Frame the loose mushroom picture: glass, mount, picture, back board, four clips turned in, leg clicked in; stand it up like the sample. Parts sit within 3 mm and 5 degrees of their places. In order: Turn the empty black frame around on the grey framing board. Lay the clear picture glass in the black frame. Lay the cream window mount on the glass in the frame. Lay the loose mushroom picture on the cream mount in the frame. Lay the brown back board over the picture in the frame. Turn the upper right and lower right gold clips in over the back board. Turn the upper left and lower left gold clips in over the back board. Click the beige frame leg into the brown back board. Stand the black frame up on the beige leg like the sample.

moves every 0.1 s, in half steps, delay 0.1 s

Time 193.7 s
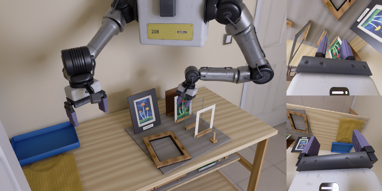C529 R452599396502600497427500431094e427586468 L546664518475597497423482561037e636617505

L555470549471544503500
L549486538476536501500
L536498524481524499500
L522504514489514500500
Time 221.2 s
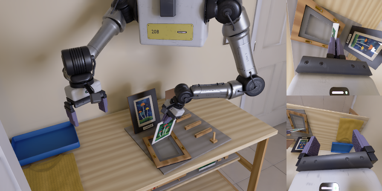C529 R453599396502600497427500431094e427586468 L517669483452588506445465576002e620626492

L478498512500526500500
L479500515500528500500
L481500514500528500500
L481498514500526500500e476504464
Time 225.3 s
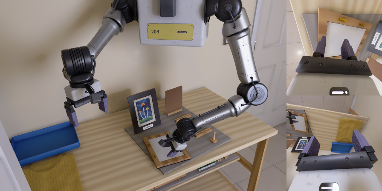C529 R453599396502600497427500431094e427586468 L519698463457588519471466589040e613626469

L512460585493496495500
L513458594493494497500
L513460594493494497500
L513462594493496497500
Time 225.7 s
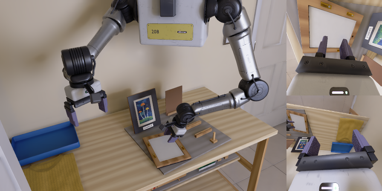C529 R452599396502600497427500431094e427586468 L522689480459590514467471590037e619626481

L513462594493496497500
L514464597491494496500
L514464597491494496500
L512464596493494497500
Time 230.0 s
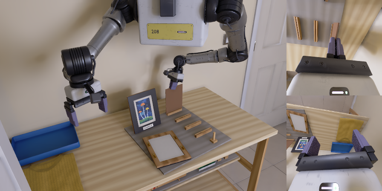C529 R452599396502600497427500431094e427586468 L536666569471594483450500586002e624604549

L508484423504498502500e531512463
L509488402507498505500e535520447
L506490392508498506500e533522442
L502492392508496506500e525524439
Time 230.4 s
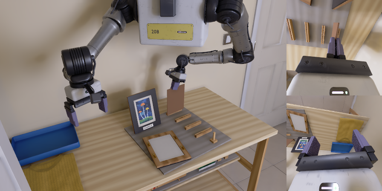C529 R452599396502600497427500431094e427586468 L537662554469594486449497586002e630605542

L497496393508496506500
L491498392510496506500
L485498392510496508500
L479500394510496508500
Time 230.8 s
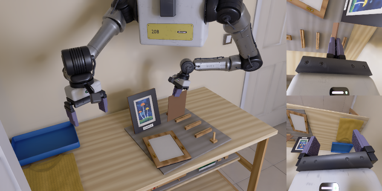C529 R453599396502600497427500431094e427586468 L537660531465593492447488584002e634611529

L475502394510496506500e487538423
L470504396510496506500
L462506399510496508500
L457506406511496509500
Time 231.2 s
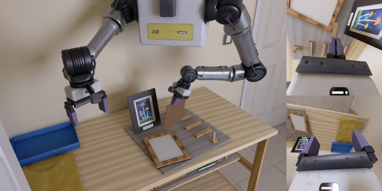C529 R452599396502600497427500431094e427586468 L531661508460592498446479581002e631619513

L459508418510496506500
L463510428508496506500
L468512447507498505500
L473514461505498504500
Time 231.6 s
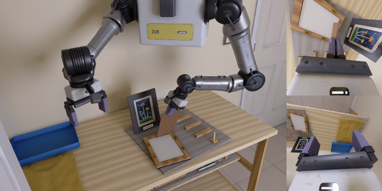C529 R452599396502600497427500431094e427586468 L522663490455589504445469578002e623625500

L480512474
L489506485502500501500
L496502494
hold
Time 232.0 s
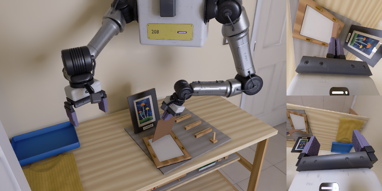C529 R452599396502600497427500431094e427586468 L517665483454588505445466576002e619627496

hold
hold
hold
L500508500502500501500
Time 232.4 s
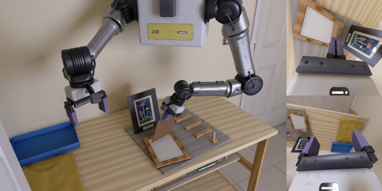C529 R452599396502600497427500431094e427586468 L517665483454588506445466576002e619627496

L500518500
L500522500502500501500
L499520502502502501500
L492512508500512500500
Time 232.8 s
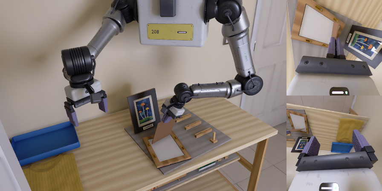C529 R452599396502600497427500431094e427586468 L517669483453588507445465576002e619627495

L485504511500522500500
L479498513500526500500
L479498513500528500500
L480500516500528500500
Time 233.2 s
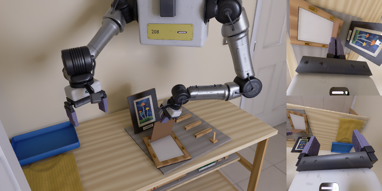C529 R452599396502600497427500431094e427586468 L514670486455588514458465584002e617628491

L481500514500526500500
L486500514502516501500
L492502514502506501526
hold
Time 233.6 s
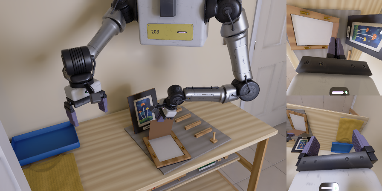C529 R452599396502600497427500431094e427586468 L511670489457588521471465589002e612629486

L501500503
hold
hold
hold
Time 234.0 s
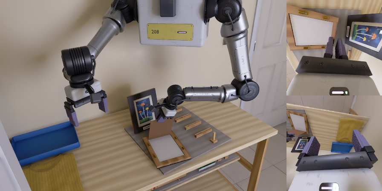C529 R452599396502600497427500431094e427586468 L511670490457588521471465589015e612629487

hold
hold
L502502496500500500517
L507516477
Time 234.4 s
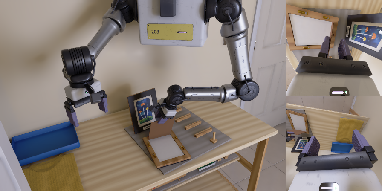C529 R452599396502600497427500431094e427586468 L511670489457588521471465589032e612629487

L514532456
L516538446
L516542450
L517546455
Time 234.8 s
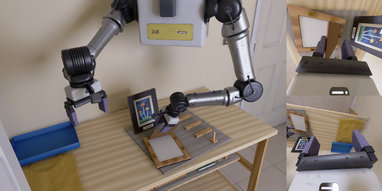C529 R452599396502600497427500431094e427586468 L513677481457588521471465589045e613628482

L514550456
L513552460
L513554464
L512556472
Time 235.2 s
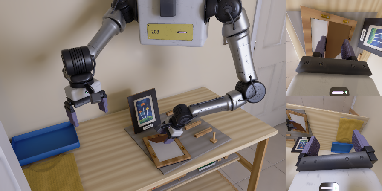C529 R452599396502600497427500431094e427586468 L516688471457588521471464589045e614627477

L509554478
L504546484
L503538488
L503536493
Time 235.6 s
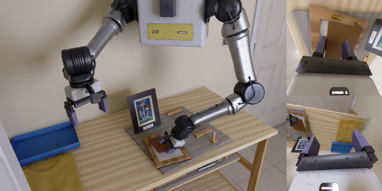C529 R452599396502600497427500431094e427586468 L518699467457588521471465589045e612627475

L503534493
L504522491
L503506488
L503500488
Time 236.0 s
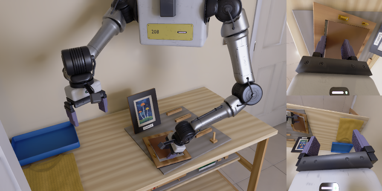C529 R452599396502600497427500431094e427586468 L519705465457588521471464589045e609628474

L505500489
hold
hold
hold
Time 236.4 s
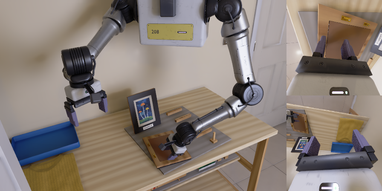C529 R453599396502600497427500431094e427586468 L519704463457588521471465589045e610628473

L502478496500500500492
R501502503500500500489 L503460493500500500538
R509514515e488506512 L505466498499500497500
R515532530e477510525 L508484508498500495500
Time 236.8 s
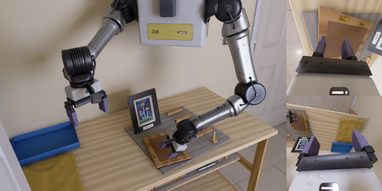C529 R453600397502600497427500431094e427586469 L520699462457588521471465589045e612627472

R523556549e464512539 L512494518497502492500
R532572559e457510547 L519494521495502491500
R534582564e454506548 L521498522493502491500
R531584565e460504544 L522500524494502489500
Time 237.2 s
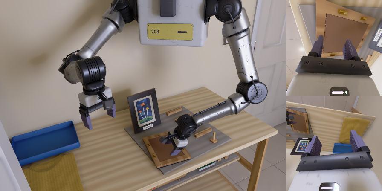C529 R459613407502600497427499431083e420588476 L523697466463591518470469590062e614626474

R531584565501504498500e475518544 L522502524496500490500
R532584563501510498500 L523504523495500491500
R533586561501530498500 L525506523495502491500
R533584561503550499500 L523504523494502489500
